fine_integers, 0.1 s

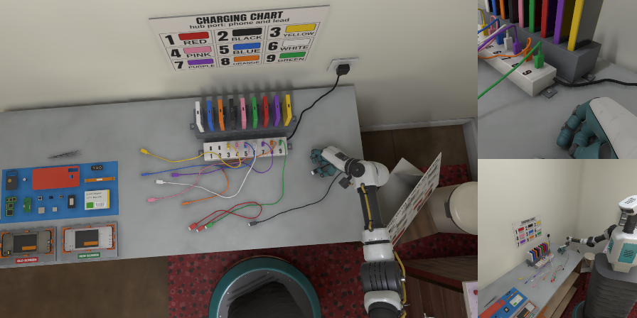R 520 -419 825, 1 48 -87, 100 2 3, 7, tips 18 31 106, 18 64 107, 7 44 74, -10 40 66, -22 39 60. Base. Camera 465 -107 2091, 15 -7 -99, -44 -90 -1
52032,-41909,82472,-19173,-19745,-5239,715,1833,3142,10565,1782,6360,10749,660,4356,7430,-976,4016,6625,-2155,3928,5986,0,0,0

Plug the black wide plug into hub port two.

50967,-41918,81904,-19179,-19734,-5251,867,1722,3005,10640,1777,6374,10755,658,4358,7374,-977,4015,6564,-2139,3930,5994,-5,-5,-3
